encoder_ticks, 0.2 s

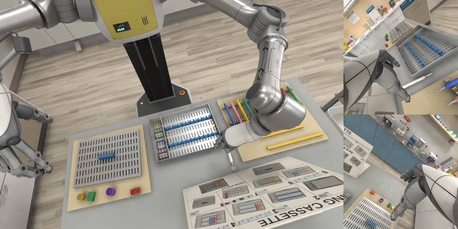R joints 92 64 -59 87 -102 85 -137, 680 -207 395, 0 0 -100, 100 0 0, 104, tips 9 -10 133, 25 112 135, 7 113 135, -11 113 131. L joints 57 52 -47 80 104 -75 -58, 692 251 81, 0 0 -100, -1 100 0, 63, tips 10 3 135, 16 -105 136, 7 -47 80, -10 -43 71. Torso joints 749. Base. Camera 882 85 721, -50 -2 -87, 21 97 -15
3099,2778,1381,3042,882,3010,495,104,9,-10,133,25,112,135,7,113,135,-11,113,131,2701,2636,1514,2958,3234,1191,1387,63,10,3,135,16,-105,136,7,-47,80,-10,-43,71,749,0,0,2048

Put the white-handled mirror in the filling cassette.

3099,2778,1381,3042,882,3010,495,104,9,-10,133,25,112,135,7,113,135,-11,113,131,2701,2636,1513,2958,3234,1191,1387,73,9,11,133,16,-112,134,7,-47,80,-10,-43,72,749,0,0,2048
